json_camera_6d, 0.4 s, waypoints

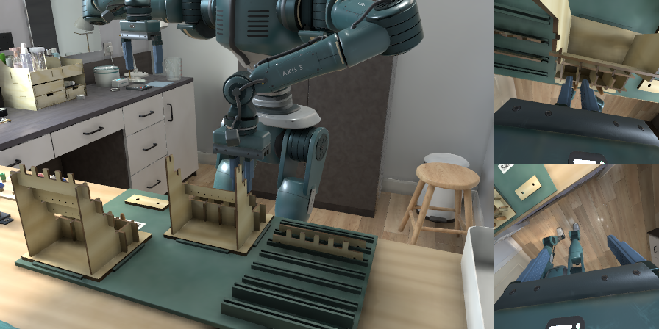R -281 -266 1131, 0 93 37, -79 -22 57, 110. L -11 44 893, 0 93 37, -91 -14 38, 17. Base. Camera 487, -1 -93 -38
{"right": {"position": [-0.281, -0.266, 1.131], "rotation": [-0.610, 0.297, -0.735, -0.792, -0.224, 0.567], "gripper": 0.110}, "left": {"position": [-0.011, 0.044, 0.893], "rotation": [-0.404, 0.336, -0.851, -0.915, -0.144, 0.377], "gripper": 0.017}, "base": [0.000, 0.000, 0.000]}

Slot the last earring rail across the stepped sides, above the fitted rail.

{"right": {"position": [-0.281, -0.266, 1.131], "rotation": [-0.610, 0.297, -0.735, -0.792, -0.224, 0.567], "gripper": 0.110}, "left": {"position": [0.017, 0.041, 0.878], "rotation": [-0.631, 0.289, -0.720, -0.776, -0.234, 0.586], "gripper": 0.017}, "base": [0.000, 0.000, 0.000]}
